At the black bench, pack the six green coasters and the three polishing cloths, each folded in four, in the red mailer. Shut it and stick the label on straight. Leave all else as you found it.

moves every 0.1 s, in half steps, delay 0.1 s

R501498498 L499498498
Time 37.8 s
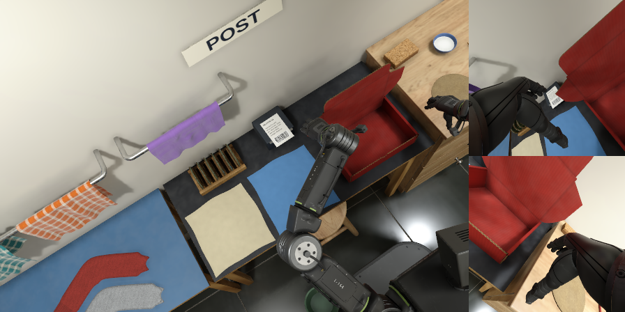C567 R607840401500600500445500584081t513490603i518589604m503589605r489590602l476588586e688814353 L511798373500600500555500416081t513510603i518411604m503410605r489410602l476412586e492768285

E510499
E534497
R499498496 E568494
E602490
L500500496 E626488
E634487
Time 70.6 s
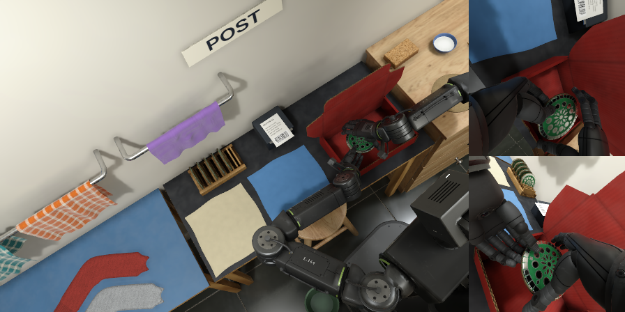C567 R544841384500600500415500552081t513475595i517603595m503604596r489605593l476599577e632796406 L539840377550513586536407493000t516463602i515451605m503454605r489458601l478453591e471801292

Rl500502498 L503498497502500513500
Lt493480489i501521490m501505497
hold
hold
hold
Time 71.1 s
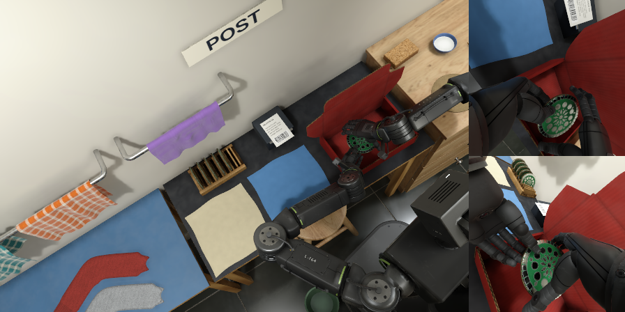C567 R544842384500600500415500552081t513475595i517603595m503604596r489605593l476600575e632796406 L539839377549516586544411492000t516464603i517451605m503453605r489456602l478453591e471800294

hold
hold
Lt493478488i499519491r501504498
hold
hold
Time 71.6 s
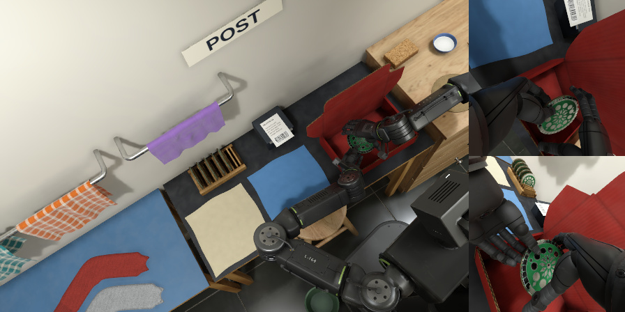C567 R544842384500600500415500552081t513475595i517603595m503604596r489605593l476601575e632796406 L539839377549516586544411492000t514465603i517452605m503453605r489456602l478453591e471800294

hold
hold
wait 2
Lt493478488i502520490r501503499
hold
hold
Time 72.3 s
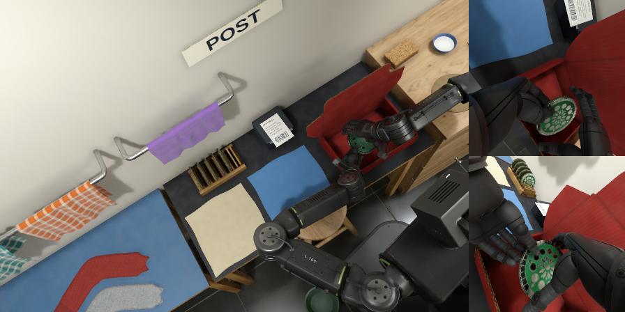C567 R544842384500600500415500552081t513475595i517603595m503604596r489605593l476601575e632796406 L539839377549516586544411492000t513465603i515452605m503453605r490456602l478453591e471800294

hold
hold
hold
hold
hold
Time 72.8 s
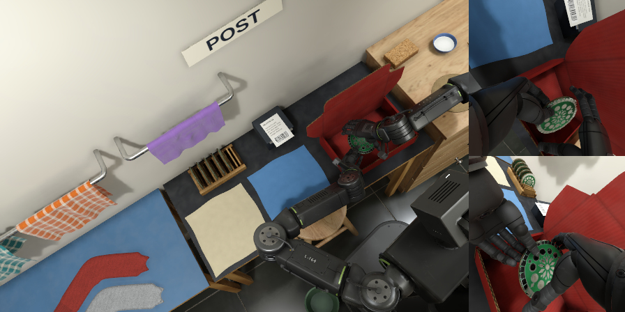C567 R544842384500600500415500552081t513475595i517603595m503604596r489605593l476601575e632796406 L539839377549516586544411492000t512465603i515452605m503453605r490455603l478453591e471800294

hold
hold
hold
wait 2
Lt495481490i501517492m500504499
Lt495483491i501515493
